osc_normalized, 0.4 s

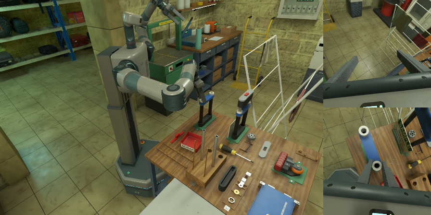R 542 -100 1053, 33 16 -93, 53 -85 4, 30. L 301 529 1427, 74 14 -66, 46 -82 34, 128. Base. Camera 566 -1174 1709, -23 80 -56, 97 23 -7

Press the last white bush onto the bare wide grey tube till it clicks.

[-0.003, 0.000, -0.036, 0.000, 0.000, 0.000, 0.69, 0.000, 0.000, 0.000, 0.000, 0.000, 0.000, -1.00, 0.000, 0.000, 0.000]
